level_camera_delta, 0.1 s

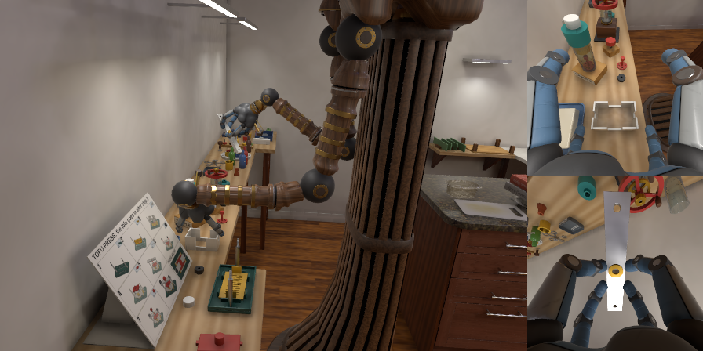R -154 402 1837, -68 64 36, -74 -59 -33, 44, tips 0 -32 178, 33 2 178, 2 32 177, -31 -2 177. L -206 608 1318, 7 57 82, 74 -58 35, 195, tips 0 113 177, 111 0 178, 0 -112 178, -112 0 178. Base. Camera 1659, 1 33 95, 100 -4 0

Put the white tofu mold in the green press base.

R500499500500500500485t502513494i482487491m487485493r514512493 L501522516500500500500i500500500m500499500r500500500 B500500500
